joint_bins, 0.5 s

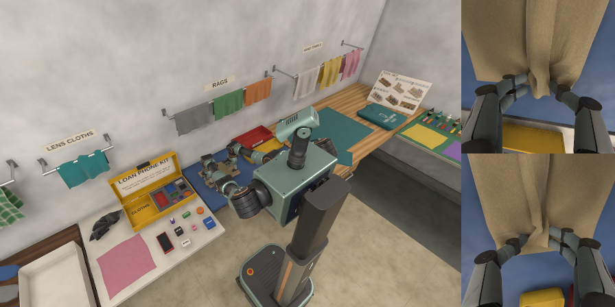R joints 45 -13 36 -11 -74 12, 648 -105 802, 14 0 -99, 99 -2 14, 34, tips 0 -26 145, 12 25 147, -12 25 147. L joints 47 -13 32 -11 -72 11, 650 98 802, 13 0 -99, -99 1 -13, 33, tips 0 26 145, 12 -25 147, -12 -25 147. Torso joints 764. Base. Camera -324 583 2072, 59 -42 -69, -60 -80 -3

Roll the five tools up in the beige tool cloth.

128 128 128 128 128 128 35 128 135 128 128 120 128 128 120 128 128 128 128 128 128 128 41 128 122 128 128 135 128 128 135 128 128 128 128 128
